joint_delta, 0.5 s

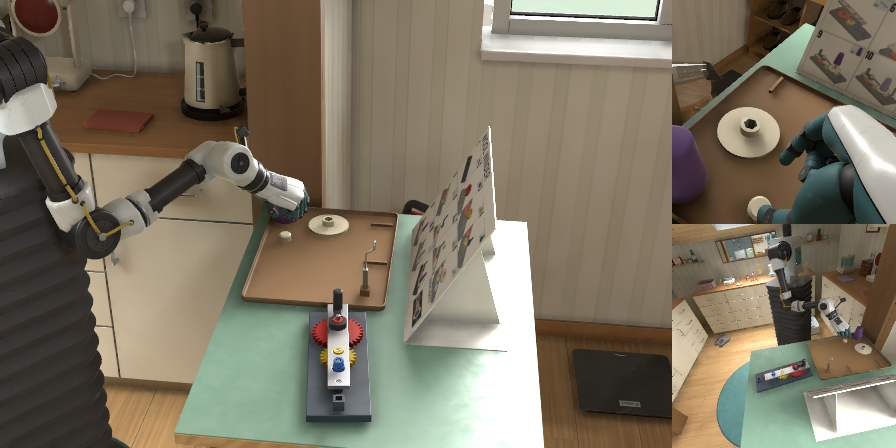R joints 8 8 97 -4 -62 52, 539 -276 78, 28 27 -92, 74 -67 3, 25, tips 15 19 124, 15 74 125, 6 44 74, -10 41 66, -21 39 60. Torso joints 447. Base. Camera -684 -1694 1130, 60 62 -50, 72 -69 0

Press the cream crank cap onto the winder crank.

R493483453484558507500t500500500i501500500m499500500r500500500l500500500 B500500500
